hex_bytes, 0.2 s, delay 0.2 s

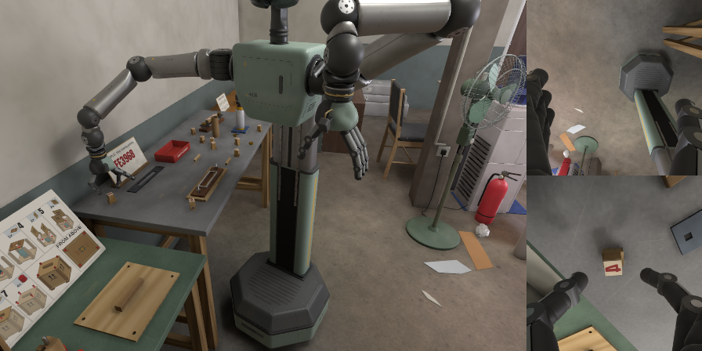R -659 683 1082, -1 100 1, 67 0 74, 55, tips 0 -37 144, 23 102 129, 0 35 146, -23 102 129. L 157 326 631, 0 100 -1, -84 0 55, 126, tips 0 76 145, 23 -74 147, 0 -74 147, -23 -74 147. Base. Camera 757, 0 50 87, 100 0 0

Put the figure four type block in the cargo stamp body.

7FD7FF890800800800CF780083F8018008008008007AD801800800800800800800800800800000800800800800800800800800800800800800800800800
